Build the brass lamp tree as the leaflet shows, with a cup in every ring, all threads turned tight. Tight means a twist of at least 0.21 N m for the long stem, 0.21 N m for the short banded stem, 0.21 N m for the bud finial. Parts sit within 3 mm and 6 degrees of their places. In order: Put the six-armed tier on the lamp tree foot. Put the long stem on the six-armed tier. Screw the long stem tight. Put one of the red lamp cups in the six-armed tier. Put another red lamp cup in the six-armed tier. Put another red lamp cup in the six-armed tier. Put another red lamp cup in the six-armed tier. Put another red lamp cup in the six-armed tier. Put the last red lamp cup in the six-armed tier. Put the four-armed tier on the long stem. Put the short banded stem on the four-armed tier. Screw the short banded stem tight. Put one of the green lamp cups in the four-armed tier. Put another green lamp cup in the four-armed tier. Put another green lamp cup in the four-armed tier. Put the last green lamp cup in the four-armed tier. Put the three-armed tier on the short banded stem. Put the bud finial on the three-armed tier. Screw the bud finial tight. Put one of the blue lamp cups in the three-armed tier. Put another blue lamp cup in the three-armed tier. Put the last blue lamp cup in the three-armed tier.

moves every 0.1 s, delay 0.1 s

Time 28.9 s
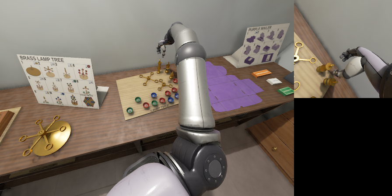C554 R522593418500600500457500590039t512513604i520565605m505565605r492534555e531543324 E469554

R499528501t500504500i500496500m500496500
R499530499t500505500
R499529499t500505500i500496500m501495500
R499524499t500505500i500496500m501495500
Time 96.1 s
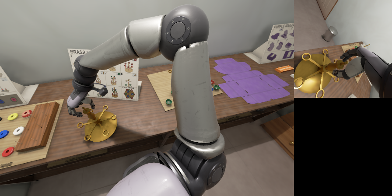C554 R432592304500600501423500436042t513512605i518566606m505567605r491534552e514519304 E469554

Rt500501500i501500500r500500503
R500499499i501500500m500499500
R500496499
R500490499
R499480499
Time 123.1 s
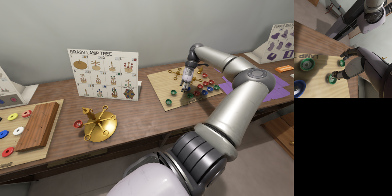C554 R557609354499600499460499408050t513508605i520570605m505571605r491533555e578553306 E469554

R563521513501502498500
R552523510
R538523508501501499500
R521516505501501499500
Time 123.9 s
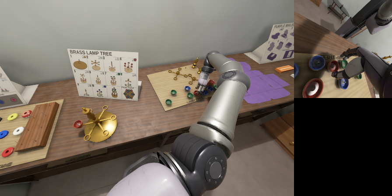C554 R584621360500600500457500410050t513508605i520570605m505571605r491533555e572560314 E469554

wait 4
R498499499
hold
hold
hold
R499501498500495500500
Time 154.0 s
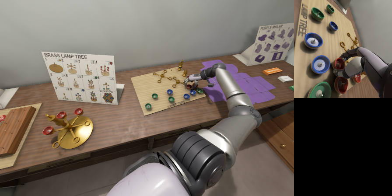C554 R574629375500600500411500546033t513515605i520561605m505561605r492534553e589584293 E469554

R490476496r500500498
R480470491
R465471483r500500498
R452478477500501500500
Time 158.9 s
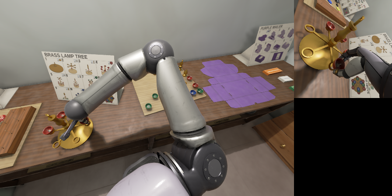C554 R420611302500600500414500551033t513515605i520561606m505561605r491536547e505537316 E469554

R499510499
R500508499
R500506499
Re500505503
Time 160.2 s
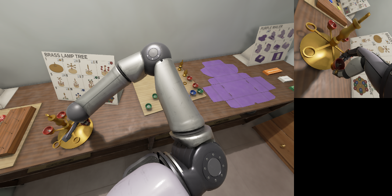C554 R420613301500600500414500551037t513513605i520562606m505563606r491536547e504538316 E469554

R534475520500510500500t500494500i500508500m500507500r500499504
R547484527500513499500t500496500r500499505e547490506
R556493532500516499500t500498500r500500506e553496508
R559498534500517499500r500499505
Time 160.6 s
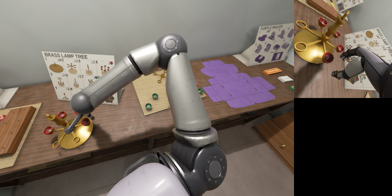C554 R429605307500600500419499559049t513508605i520569606m505569606r492535550e515533317 E469554

R559500534500517500500r500499504
R559501534500517500500
R559502534500517500500e558511499
R559502534500517499500e558515496
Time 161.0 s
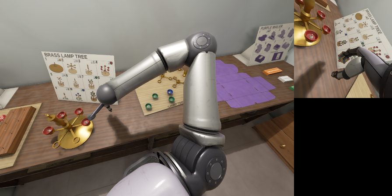C554 R449605319499600500432499573050t513507605i520571606m505570606r492534555e535534319 E469554

R559502535500517499500e558519493
R559502534500517499500e557521490
R559502534500517499500e555525487
R559502534500517499500
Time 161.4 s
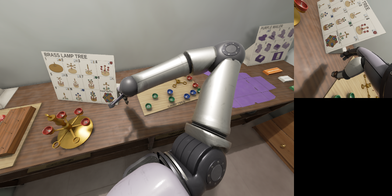C554 R470606332499600500448500586050t513507605i520571606m505570606r492534555e555539317 E469554

R559503534500517499500
R558503534500517499500
R558502535500517500500
R558502535500517500500
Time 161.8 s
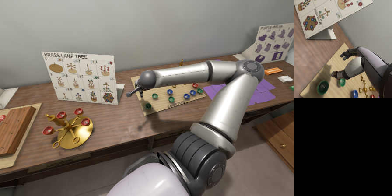C554 R490607344500600500466500594050t513507605i520571606m505570606r492534555e572550311 E469554

R559502535501517499500
R559502535501517499500
R559502535500518499500
R559502535500518499500
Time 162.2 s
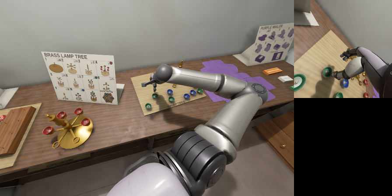C554 R510608356499600500485500599050t513507605i520571606m505570606r492534555e584566303 E469554

R560502536500518499500
R560502536501517499500
R560502536501517499500
R560502535500517499500
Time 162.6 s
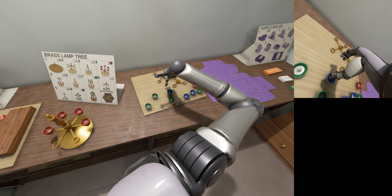C554 R530609368499600500506500600050t513507605i520571606m505570606r492534555e588578298 E469554

R559501535500517499500
R559501535500517499500
R559502535501517499500
R559503535501518499500
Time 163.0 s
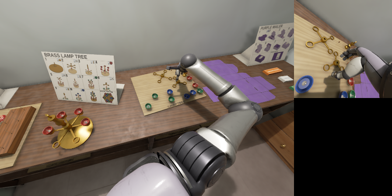C554 R550610380499600499526501597050t513507605i520571606m505570606r492534555e588579297 E469554

R559505535501517499500
R557507535501517499500
R548510529501514499500
R535513522501511499500
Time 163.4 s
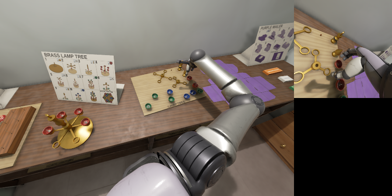C554 R570612392499600499544501590050t513507605i520571606m505570606r492534555e586573300 E469554

R520510512
hold
hold
R500499500
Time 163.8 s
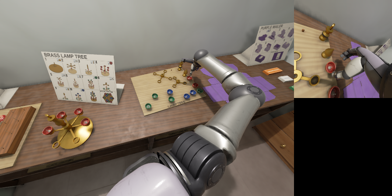C554 R580616398500600499553501585050t513507605i520571606m505570606r492534555e583567304 E469554

hold
hold
R499509498
R500518497t500503500i500497500m500496500
R500527497t500504500m500495500
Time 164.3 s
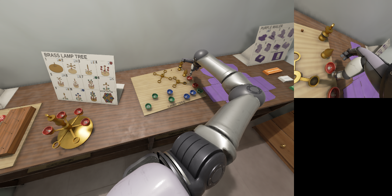C554 R580616398500600500553500585050t513507605i520571606m505570606r492534555e583567304 E469554

R500528499t500504500i500496500m500495500
R499525499t500504500i500495500m500494500
R499519499t500504500i500494500m500494500
R499511499t500504500i500494500m500494500
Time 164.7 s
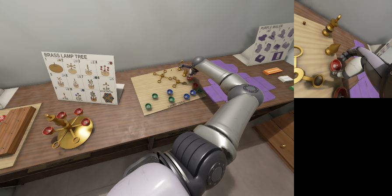C554 R580626398500600500553500585041t513512605i520566606m505564606r492534555e583568304 E469554

R500505499t500504500i500493500m500499500
Rt500499500i500493500
Rt500501499i500498499m500498499
Rt500507499i499497499m500495499
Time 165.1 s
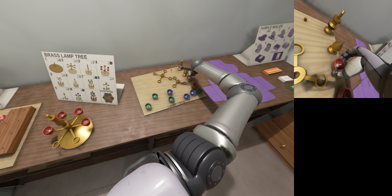C554 R580629398500600500553500585035t513513605i521560606m505562606r492534555e582567305 E469554

Rt500513498i499496498m500494498r500500498
Ri499495499
R499498499r500500497
R499493499t501512498
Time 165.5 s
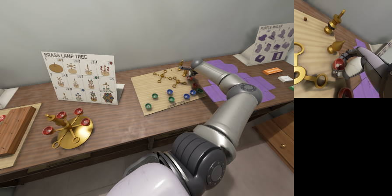C554 R580629398500600500553500585033t513513604i520559605m505560605r492534554e582567305 E469554

R498486499r500500498
R491476494500497500500i499494499m500494499r500500498
R481469487500492500500r500500498
R467471477500486500500m500493498r500500498
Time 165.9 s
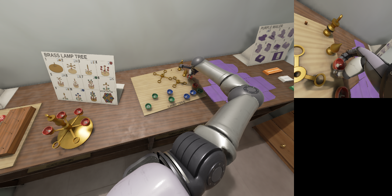C554 R579624397500600500551500586033t513514604i520559605m506560605r492534551e583568304 E469554

R455477469500481500500r500501498
R448484463500478500500r500501498
R445488461500477500500
R445491460500476500500
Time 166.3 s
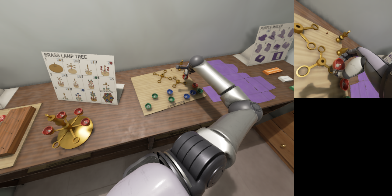C554 R564617387500600500531500595033t513514604i520559605m506560605r492535548e588580297 E469554

R444492461500476500500t501513498r500501499
R444494461499476500500
R444494461499476500500
R443495460499476500500
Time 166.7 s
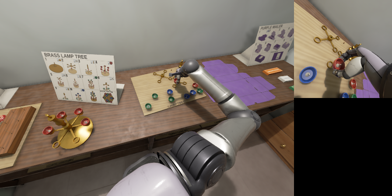C554 R546614374500600501504499600033t513514604i520559605m506560605r492536547e590586292 E469554

R443495460499475500500
R443495460499475501500
R444494461499476501500
R444495461499476500500
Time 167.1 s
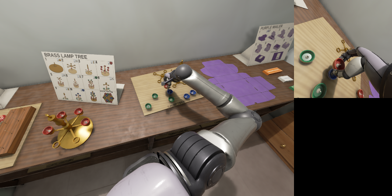C554 R527612360500600501476500597033t513514604i520559605m506560605r492536547e590586291 E469554

R443495460499476500500
R443495460500476500500
R444494461500476501500
R444495461499476501500
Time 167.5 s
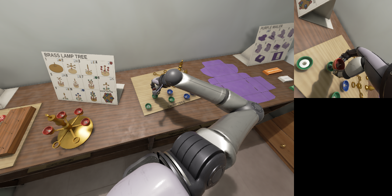C554 R508610347501600501450500587033t513514604i520559605m506560605r492536547e589579296 E469554

R444495461499476501500
R444495460499476500500
R443494461499476500500
R443494461499476500500
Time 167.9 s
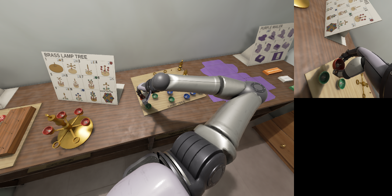C554 R490608334500600501428500569033t513514604i520559605m506560605r492536547e582564305 E469554

R443495460499476501500
R443495460499476501500
R443495460499476501500
R443494460499476501500
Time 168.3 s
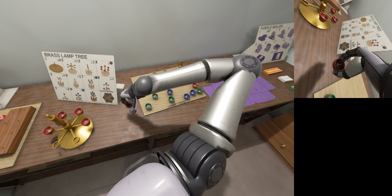C554 R471606321501600501411500546033t513514604i520559605m506560605r492536547e567546313 E469554

R443494460499476501500
R443495460500476500500
R443495460500476500500
R443494460499476501500e439494506
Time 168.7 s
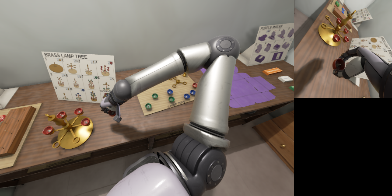C554 R452605308501600501402501520033t513514604i520559605m506560605r492536547e547535317 E469554

R443495460499476501500e441501505
R443496461499476501500e441508504
R443498460499476501500e440513502
R443503460499476501500e439519500
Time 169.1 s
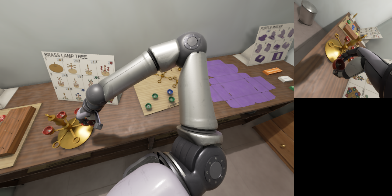C554 R434603295501600500400501492033t513514604i520559605m506560605r492536547e526534319 E469554

R446509462500477501500e441525498
R457517470500482501500
R470523479500487501500
R484519489
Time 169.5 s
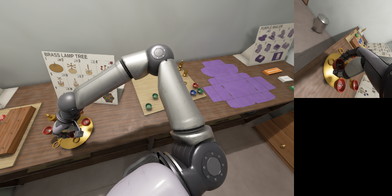C554 R417607283501600500405501467033t513514604i520559605m506560605r492536547e507541318 E469554

hold
R498503498
hold
hold
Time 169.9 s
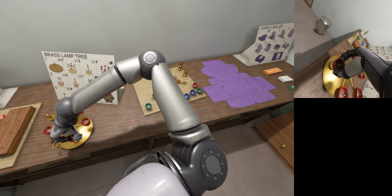C554 R414611281500600500407500464033t513514604i520559605m506560605r492536547e501544318 E469554

R499504498
R498508496
R498511496
R499510498
R500508499
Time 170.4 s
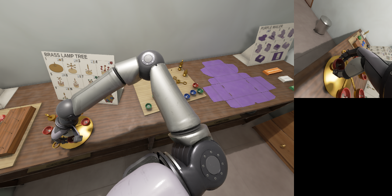C554 R414613280500600500407500464033t513514604i520559605m506560605r492536547e500545317 E469554

R500506499
hold
hold
hold
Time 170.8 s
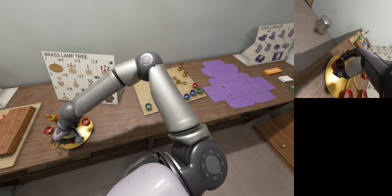C554 R414615280500600500407500464033t513514604i520559605m506560605r492536547e499545317 E469554

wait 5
Rt500506500i500497500m499497499
R499498499t500501500i500499500m500499500
R500493499t500499500i500502500m500502500
R501487500t500498500i500503500m501503500
R509478504500501500500t500497500i500504500m500504500
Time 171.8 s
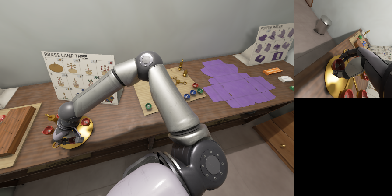C554 R414615280500600500407500464036t513512605i520560606m505561606r492536547e499545317 E469554

R519473510500502500500t500493500i500510500m500509500r500499502e526489507
R535476519500505500500t500496500r500499504e542488511
R548485526500506500500t500499500r500498505e554491513
R557494531500508500500r500499505e563494512
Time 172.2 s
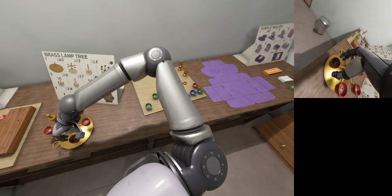C554 R419607283500600500406500466049t513507605i520569606m506569606r492535549e507542319 E469554

R560499532500508500500r500500504e568500510
R560501532500508499500
R560503532500508499500
R560504533500508499500r500500501
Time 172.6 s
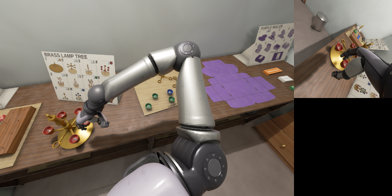C554 R439606294499600500403499475050t513508605i520571606m506571605r492534555e529541323 E469554

R560504533500508499500e573522492
R560504533500508499500
R560504532500508499500
R560504532500508499500
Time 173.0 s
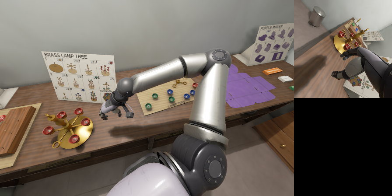C554 R459607306499600500401499484050t513508605i520571606m506571605r492534555e554547321 E469554

R560504533500507499500
R560504533500507499500
R560505533500508499500
R560505533500508499500
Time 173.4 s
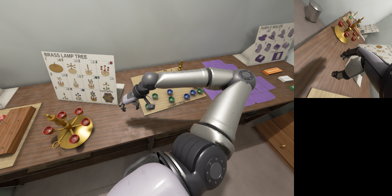C554 R479608318499600500400499493050t513508605i520571606m506571605r492534555e576559311 E469554

R560504534500508499500
R560504534500508499500
R561504534500508499500
R561505534500508499500e514527468
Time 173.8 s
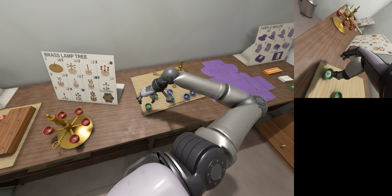C554 R500610329499600500400499503050t513508605i520571606m506571605r492534555e588575297 E469554

R561505534500508499500
R561505534500508499500
R561504534500508499500
R561504534500508499500
